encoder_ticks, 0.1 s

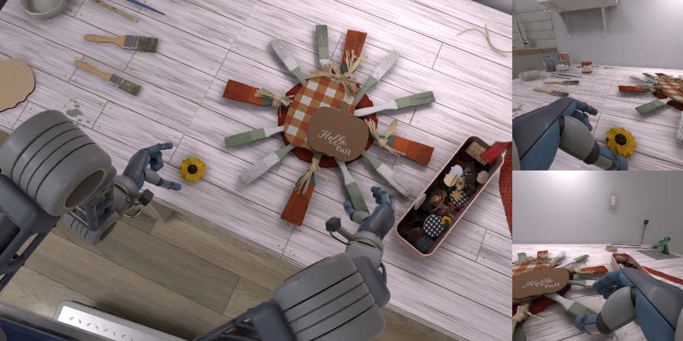R joints 45 61 2 107 -43 -49 63, 697 -430 68, 56 43 -71, 67 -73 8, 48, tips 13 9 105, 18 69 106, 3 70 105, -10 70 102. L joints -27 61 -8 131 5 -69 71, 652 -39 50, 38 -64 -67, -86 -51 0, 54, tips 13 6 104, 13 -85 105, 5 -37 63, -9 -34 56. Torso joints 565. Camera 384 -302 1093, 29 9 -95, 30 -95 0
2565,2740,2066,3264,1554,1493,2769,48,13,9,105,18,69,106,3,70,105,-10,70,102,1738,2747,1960,3543,2105,1259,2851,54,13,6,104,13,-85,105,5,-37,63,-9,-34,56,565

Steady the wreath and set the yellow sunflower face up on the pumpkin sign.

2557,2747,2068,3258,1566,1494,2764,48,12,9,104,18,70,106,3,70,105,-10,70,102,1732,2751,1965,3531,2115,1267,2848,54,13,6,104,13,-85,105,5,-36,63,-9,-34,55,565
